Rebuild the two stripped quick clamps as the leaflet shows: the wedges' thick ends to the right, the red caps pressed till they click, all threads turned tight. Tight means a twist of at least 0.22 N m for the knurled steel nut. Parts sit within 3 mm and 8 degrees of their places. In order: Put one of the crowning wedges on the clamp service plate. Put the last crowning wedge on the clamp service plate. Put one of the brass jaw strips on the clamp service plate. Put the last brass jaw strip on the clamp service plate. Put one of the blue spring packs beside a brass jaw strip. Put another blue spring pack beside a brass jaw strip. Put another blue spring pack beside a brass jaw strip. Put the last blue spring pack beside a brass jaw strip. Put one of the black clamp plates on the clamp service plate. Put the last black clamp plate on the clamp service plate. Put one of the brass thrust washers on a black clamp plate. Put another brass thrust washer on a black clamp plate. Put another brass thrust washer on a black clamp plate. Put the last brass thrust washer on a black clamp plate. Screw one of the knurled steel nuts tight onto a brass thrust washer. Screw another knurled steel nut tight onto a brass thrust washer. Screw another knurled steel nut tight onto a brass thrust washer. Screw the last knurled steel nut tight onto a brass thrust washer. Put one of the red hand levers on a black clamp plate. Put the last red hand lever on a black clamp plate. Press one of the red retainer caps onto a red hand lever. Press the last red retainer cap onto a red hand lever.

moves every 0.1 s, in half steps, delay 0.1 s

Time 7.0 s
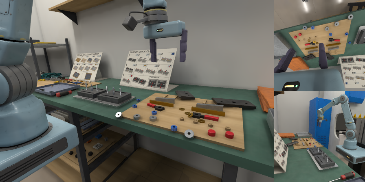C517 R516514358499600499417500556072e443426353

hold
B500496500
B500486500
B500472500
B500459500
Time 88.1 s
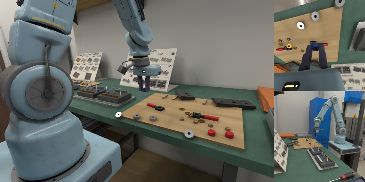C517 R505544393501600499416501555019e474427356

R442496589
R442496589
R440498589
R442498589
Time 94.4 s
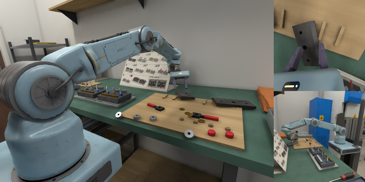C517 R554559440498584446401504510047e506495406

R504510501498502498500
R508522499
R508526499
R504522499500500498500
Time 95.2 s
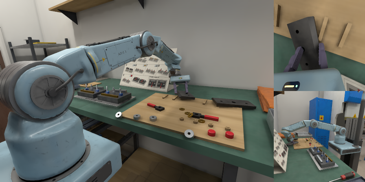C517 R555566440499584445401506511047e507499407

hold
R502500498500500500484
hold
hold
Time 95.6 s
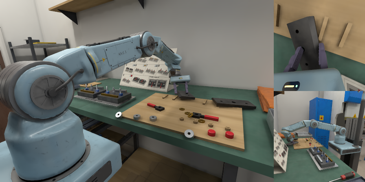C517 R556566440499584445401505511045e507500407

R500500500
hold
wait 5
R500496500
R500492500
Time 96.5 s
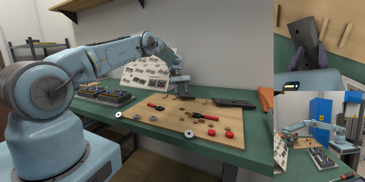C517 R556566440499584445401506511042e507500407

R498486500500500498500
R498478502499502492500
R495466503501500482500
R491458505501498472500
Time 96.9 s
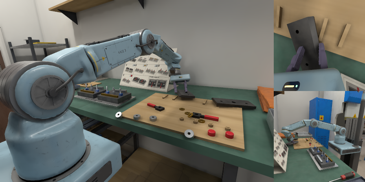C517 R555564440501584445401508511042e507498407

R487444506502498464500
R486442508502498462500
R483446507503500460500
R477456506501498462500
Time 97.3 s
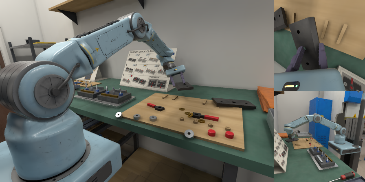C517 R553553441522582447406532510043e498483406

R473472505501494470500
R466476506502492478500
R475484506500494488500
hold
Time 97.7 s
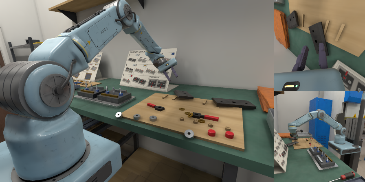C517 R546546442541576450414551507031e486471407

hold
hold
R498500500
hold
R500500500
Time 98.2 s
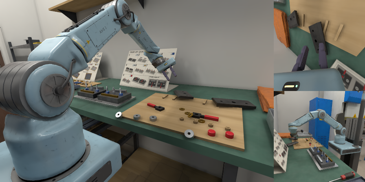C517 R546546442542576450414551507031e484471407

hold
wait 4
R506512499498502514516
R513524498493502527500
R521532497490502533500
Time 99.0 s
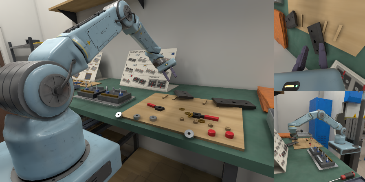C517 R547548442536578448411545507033e486472407

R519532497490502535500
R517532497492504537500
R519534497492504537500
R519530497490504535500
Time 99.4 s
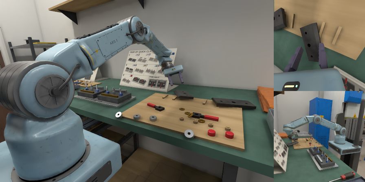C517 R551555442513580442402521507047e497486409

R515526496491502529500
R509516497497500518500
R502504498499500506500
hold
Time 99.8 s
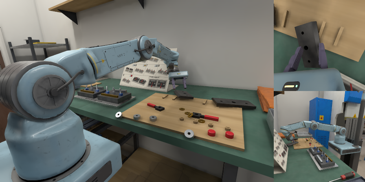C517 R554559441498579439400504507047e505504409

hold
R502510500
R502522500500502500500
R502526498
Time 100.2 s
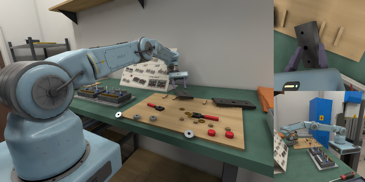C517 R554561441498579438400504508047e505505410

R500522498
R498518500
R498516500
R500508498
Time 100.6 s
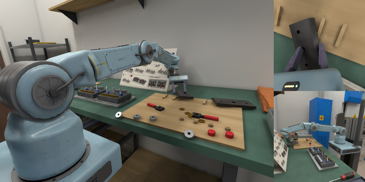C517 R554565441498578438400504508047e505508410

hold
R502500500
R502500500500500498484
hold
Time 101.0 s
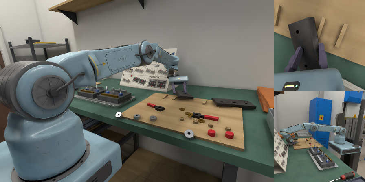C517 R554566441498579438400504508047e505509410

R500500500500500500500
hold
hold
hold
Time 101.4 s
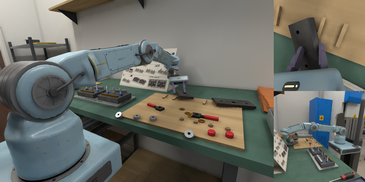C517 R554566441498579438400505508043e505508410

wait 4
R500498500
R500496500
R500494500
R500492500
R500490500
R500488502499500494500
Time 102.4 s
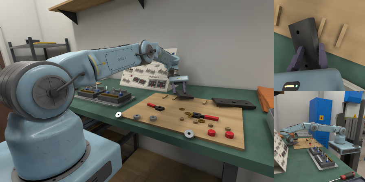C517 R554566441497579438400503508042e505508409

R500486502499500484500
R500488502498498477500
R498488500497498471500
R498488500498498467500
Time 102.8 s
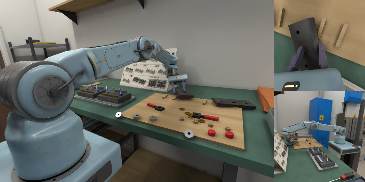C517 R554565441504578438401511508042e503503410

R498484502498496465500
R498482502498496467500
R497476504498498477500
R500474502498500487500
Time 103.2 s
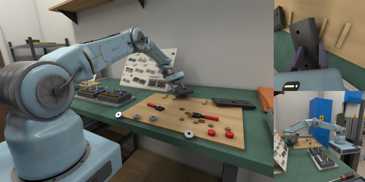C517 R553563441523574437406533505042e496494412

R498476502500500490500
R491476503500500486500
R489470502501500482500
R489468502501500480500
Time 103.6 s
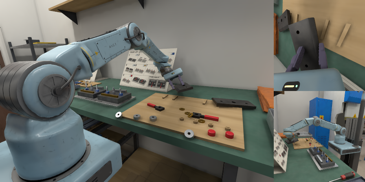C517 R553558441529572437409541505042e493490412

R491468505503500480500
R489468504503500480500
R489468504501498480500
R489470502501498480500
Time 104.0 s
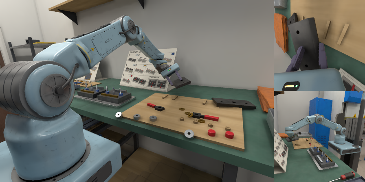C517 R551553442538570439415552506042e488483412

R489468502501500480500
R489468502501500480500
R489472504501498482500
R489476502501500484500
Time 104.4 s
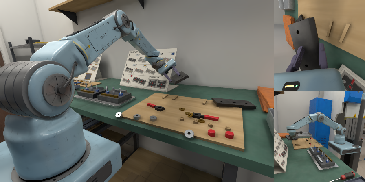C517 R549547442547565440422562506042e482478412

R496484501
R498490502501500494500
hold
hold
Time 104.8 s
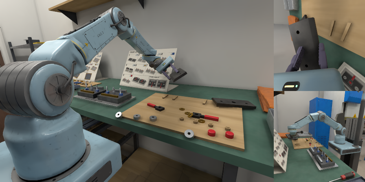C517 R547544443551563441426567507042e479476412

R487496504499496496500
R472496507499492496500
R454494510498486498500
R445494513498482498500
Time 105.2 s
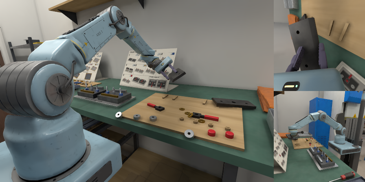C517 R545544443553562443426567505042e477475412

R437494513499482496500
R432494517499482496500e461470491
R430494516498480498500e461472491
R433496515500480498500e455474492
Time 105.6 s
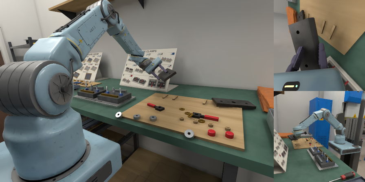C517 R531544447561562450426567494042e468468411

R430496516501480496500e452478494
R432494519501480496500e453480492
R432496517500480498500e455482492
R430494516500480498500e455482492
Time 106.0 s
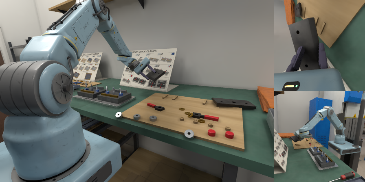C517 R517544450568562461428567482042e459463409

R430494516501480496500e457484493
R430496516501478496500e457486493
R428496516500478498500e457488491
R430494516500480498500e459490491
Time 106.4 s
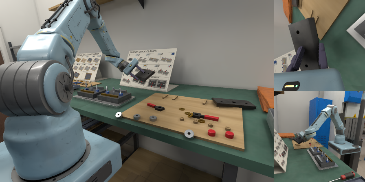C517 R502544454573562472432567471042e450460407

R430494516501480496500e459492493
R430494518501480496500e459492493
R430496516500480498500e459494491
R430496516500480498500e461494491
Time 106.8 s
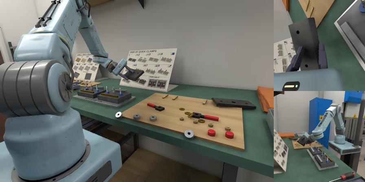C517 R487544458577562484438567460042e442458405

R430494516501480496500e461496491
R428494516503478496500e461496489
R430496516502480498500e463498490
R430494516502480498500e463498492
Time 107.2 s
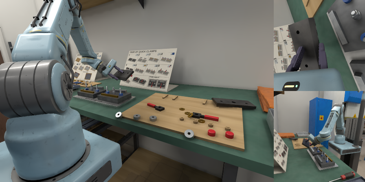C517 R472544462579562496445567451042e434457403

R430496516500480498500e463500492
R430496516500480498500e465502492
R432496517503480496500e467502492
R441494514503482496500e471502493
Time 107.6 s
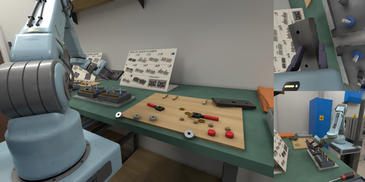C517 R457544465578562508453567442042e427457402

R454496508500488500500e478502496
R462498508497494504500e486504500
R469498505495498503500e491506503
R469498505493500505500e493508503
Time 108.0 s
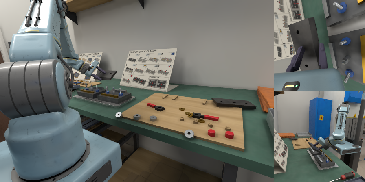C517 R446545468576563514458565437042e423458401

R471496503491500505500e493508503
R471498503491500505500e493510505
R469498503493500505500e493510507
R469498503493500505500e493510507
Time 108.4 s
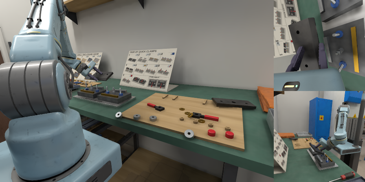C517 R440545469573568509455558432042e422460403

R473498503493500505500e493510505
R477498504493500503500e493510505
R487496502498500502500e494504501
Re496500499
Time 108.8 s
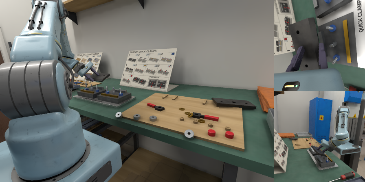C517 R434546470570572504452551428042e422463404

hold
hold
R493496491
R487496483
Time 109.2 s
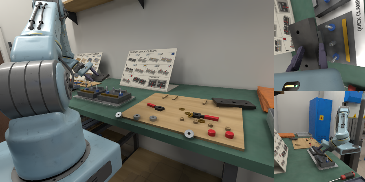C517 R433546470569572504452550428042e422463404

R484496477
R484498477
R482498477
R482498477
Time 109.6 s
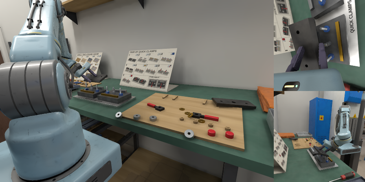C517 R431547465569572504452550428042e420461403

R482498475
R484498475
R484498475504500499500
R484500477
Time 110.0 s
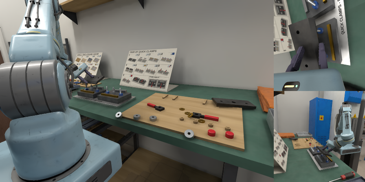C517 R427547460569572504452550428042e418459400

R487508483502500498500
R492516488
R495518491
R495514493
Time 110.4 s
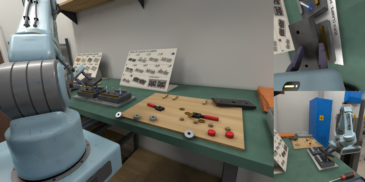C517 R424550457569573504451550428042e417459400

R496506497
hold
hold
hold
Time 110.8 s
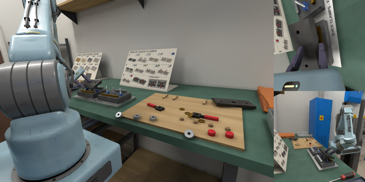C517 R424553456569573504451550428042e416460400

hold
R498496500
R498500500
R498504500
R500504500
R500502500
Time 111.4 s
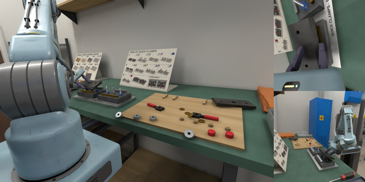C517 R424554456569573504451550428042e416461401

hold
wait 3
R502494502
R503494507
R503490507495500503500
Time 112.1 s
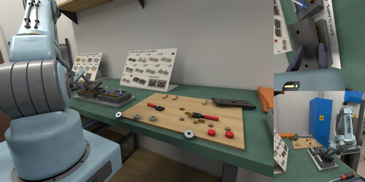C517 R424555456569573504451550428042e416461401

R505488509486500508500
R507486509484500511500
R506486511486500512500
R506488511486500512500
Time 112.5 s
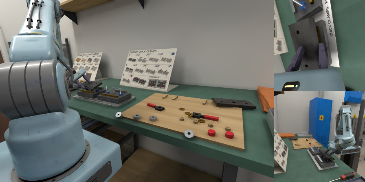C517 R424554456564577496448539424042e420461402

R506488511486500510500
R506490511486500510500
R506492511486500510500
R508494512493500505500
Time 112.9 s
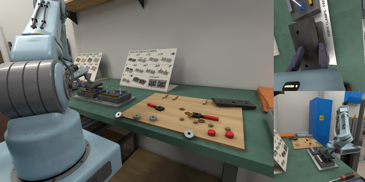C517 R424552456556581485445523420042e424462405

R509502510498500502529
R508504510
hold
hold
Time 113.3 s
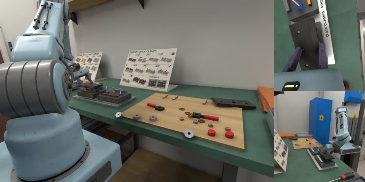C517 R424552456552583480444515419056e426463406

R510500512
hold
hold
R510502512
hold
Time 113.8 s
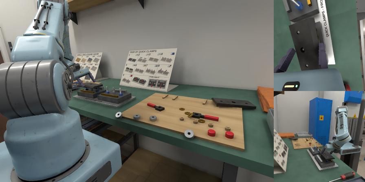C517 R424552456553583480444516419071e426463406

R510504512
R508504512
R508508512
R508514512
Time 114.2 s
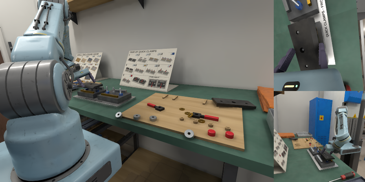C517 R424553456553583480444516419071e426463406

R508520512
R509526510
R509526510
R509510510
